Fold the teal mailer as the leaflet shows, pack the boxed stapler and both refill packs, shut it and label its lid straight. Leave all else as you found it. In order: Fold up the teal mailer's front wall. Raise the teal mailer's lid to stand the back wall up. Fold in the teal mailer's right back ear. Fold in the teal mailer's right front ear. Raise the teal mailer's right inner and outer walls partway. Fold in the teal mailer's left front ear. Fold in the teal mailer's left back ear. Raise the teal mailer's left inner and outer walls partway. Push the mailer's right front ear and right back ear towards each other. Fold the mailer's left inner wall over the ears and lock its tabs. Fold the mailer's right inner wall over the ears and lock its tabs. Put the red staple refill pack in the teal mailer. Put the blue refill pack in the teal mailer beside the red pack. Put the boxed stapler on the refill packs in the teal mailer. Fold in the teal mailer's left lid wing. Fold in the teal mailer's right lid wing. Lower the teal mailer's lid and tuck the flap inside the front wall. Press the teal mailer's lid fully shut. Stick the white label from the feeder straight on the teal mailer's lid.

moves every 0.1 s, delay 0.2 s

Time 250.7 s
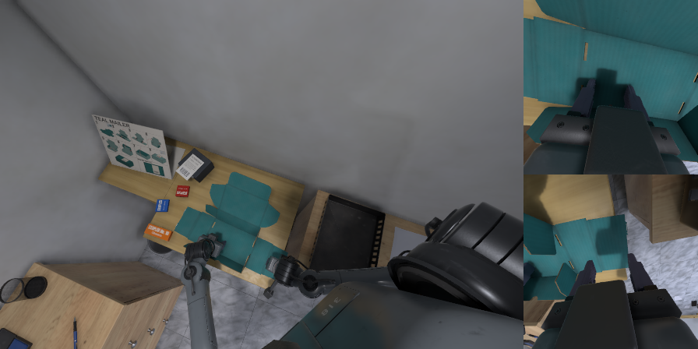C569 R512736240491600504591510459060e597644238 L447746266510597524592500460055e468652177 E463569

hold
hold
hold
hold
R500500501
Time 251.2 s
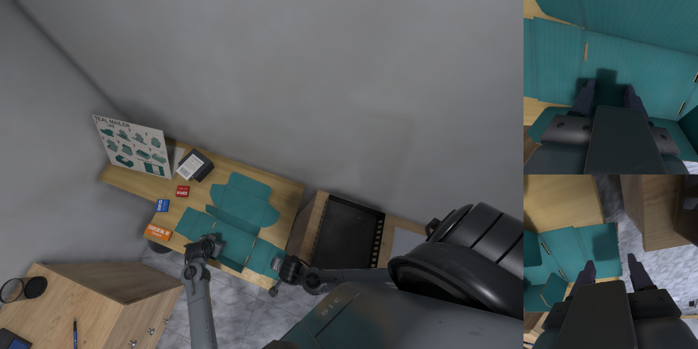C569 R515740240492600504591509459060e599643236 L447746266510597524592500460055e468652177 E463569

hold
hold
R501499500
hold
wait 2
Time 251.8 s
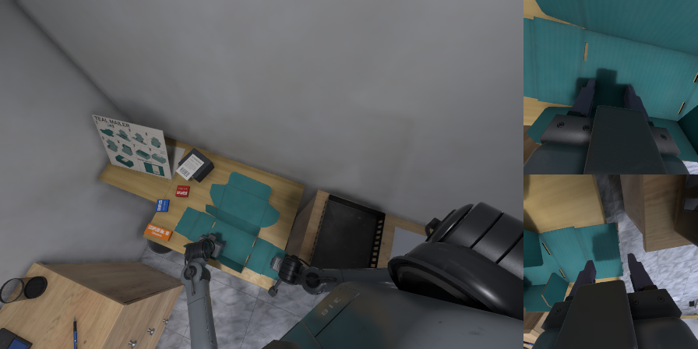C569 R515740241492600504591509459060e599643236 L447746266510597524592500460055e468652177 E463569

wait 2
R499512502
R497521504
R496518503
R497510502
